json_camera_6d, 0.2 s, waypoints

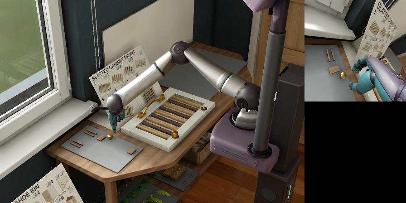R -181 119 2185, 2 84 55, -11 -54 83, 32, tips 14 23 124, 24 71 126, 6 70 125, -10 40 66, -21 39 59. Base. Camera 1382, -1 -83 -55
{"arm": {"position": [-0.181, 0.119, 2.185], "rotation": [-0.994, 0.072, -0.081, -0.107, -0.542, 0.833], "gripper": 0.032, "thumb": [0.014, 0.023, 0.124], "index": [0.024, 0.071, 0.126], "middle": [0.006, 0.070, 0.125], "ring": [-0.010, 0.040, 0.066], "little": [-0.021, 0.039, 0.059]}, "base": [0.000, 0.000, 0.000]}

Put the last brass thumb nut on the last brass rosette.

{"arm": {"position": [-0.201, 0.142, 2.201], "rotation": [-0.982, 0.112, -0.152, -0.189, -0.543, 0.818], "gripper": 0.032, "thumb": [0.014, 0.025, 0.124], "index": [0.024, 0.071, 0.126], "middle": [0.006, 0.070, 0.126], "ring": [-0.010, 0.040, 0.066], "little": [-0.021, 0.040, 0.059]}, "base": [0.000, 0.000, 0.000]}
